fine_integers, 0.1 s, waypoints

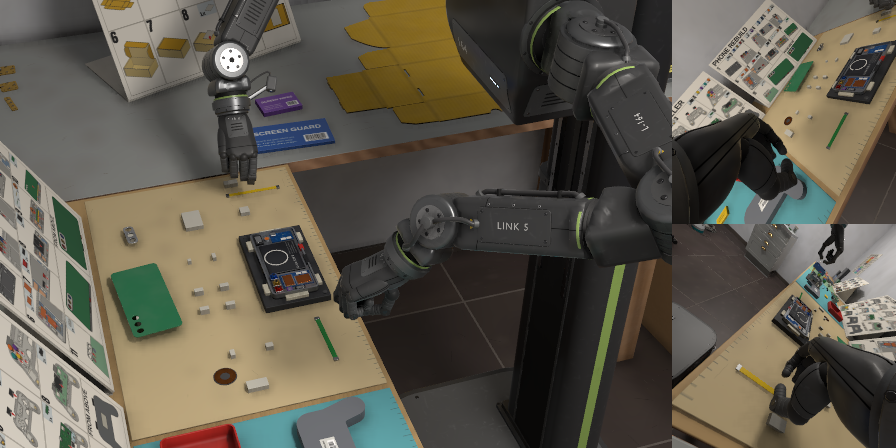R 440 -219 30, 0 0 -100, 8 100 0, 4, tips 15 27 91, 15 51 91, 5 36 62, -8 34 55, -18 33 50. L 397 270 128, 0 0 -100, -92 38 0, 1, tips 14 -29 91, 15 -49 92, 6 -36 62, -8 -34 55, -18 -33 49. Base. Camera 749 1248 1084, -24 -75 -61, -95 31 0
43977,-21927,3014,-1238,-31347,30,377,1467,2740,9076,1524,5112,9141,523,3641,6208,-818,3380,5525,-1776,3268,4980,39658,27041,12752,17437,-26131,71,88,1417,-2919,9082,1510,-4918,9216,563,-3617,6230,-793,-3369,5528,-1828,-3285,4947,0,0,0

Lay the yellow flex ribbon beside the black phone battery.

43966,-21896,2777,-1186,-31366,64,286,1515,2775,9064,1518,5117,9136,519,3630,6200,-821,3372,5526,-1711,3271,4961,39631,27094,12727,17436,-26131,83,0,1427,-2949,9079,1473,-4903,9202,558,-3632,6153,-794,-3378,5479,-1808,-3287,4882,1,-35,-2
